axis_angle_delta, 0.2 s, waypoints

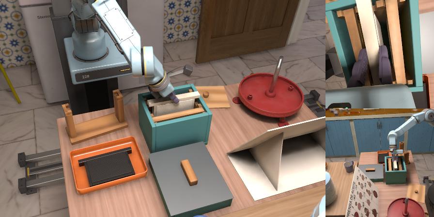R 656 193 178, 1 54 -84, 100 1 2, 20. Base. Camera 1419 -116 878, -70 25 -67, 31 95 2

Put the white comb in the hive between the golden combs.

position: 0.0 0.0 -1.2; rotation: -0.80 0.60 0.02 0.7; gripper: 1.6
base: 0.0 0.0 0.0
